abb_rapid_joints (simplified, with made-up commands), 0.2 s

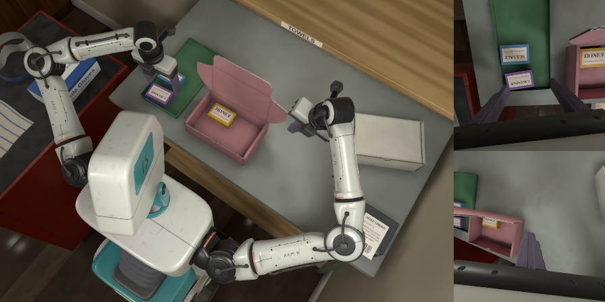R joints 127 48 -98 85 -55 94 -138, 477 -206 172, 10 34 -93, 3 -94 -34, 0. L joints 130 49 -104 102 118 -100 56, 419 235 111, 4 -1 -100, 6 -100 1, 95. Torso joints 199. Base. Camera -35 -298 1204, 31 20 -93, 53 -85 0
T_ROB_R: MoveAbsJ [127.5,48.0,-98.1,85.3,-54.7,93.7,-138.0], v10, fine, tool0;
T_ROB_R: g_MoveTo 0.0;
T_ROB_L: MoveAbsJ [130.3,48.6,-103.7,102.3,117.7,-99.6,56.3], v10, fine, tool0;
T_ROB_L: g_MoveTo 94.6;
Set_torso [198.6];
Set_base [0.0,0.0,0.0];

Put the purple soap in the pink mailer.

T_ROB_R: MoveAbsJ [127.5,48.1,-98.2,85.3,-54.8,93.7,-138.1], v10, fine, tool0;
T_ROB_R: g_MoveTo 4.3;
T_ROB_L: MoveAbsJ [128.4,53.4,-104.8,104.0,115.9,-100.3,54.4], v200, fine, tool0;
Set_base [0.0,-0.1,0.0];
